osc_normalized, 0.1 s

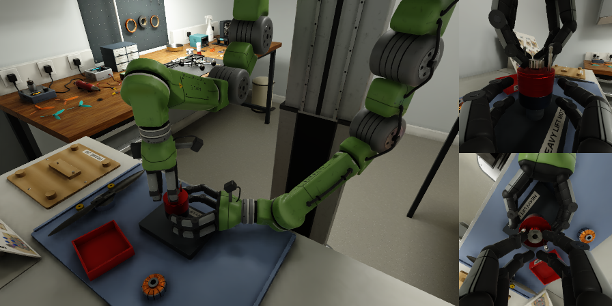R 481 -164 132, -1 0 -100, 74 67 -1, 19, tips 18 -18 147, 18 18 146, -18 8 144, -18 -10 144. L 466 -146 75, 51 -86 0, -86 -51 0, 71, tips 19 44 147, 18 -44 147, -18 -44 147, -18 44 147. Base. Camera 784 212 549, -69 -46 -56, -56 83 0

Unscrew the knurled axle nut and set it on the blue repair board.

[0.009, 0.019, 0.001, -0.002, 0.003, 0.344, 0.94, 0.000, 0.007, -0.004, 0.000, -0.009, -0.006, 0.000, -0.006, -0.004, 0.000, 0.005, -0.006, 0.000, 0.000, 0.000, 0.000, 0.000, 0.000, -0.15, 0.000, 0.000, 0.000, 0.000, 0.000, 0.000, 0.000, 0.000, 0.000, 0.000, 0.000, 0.000, 0.000, 0.000, 0.000]
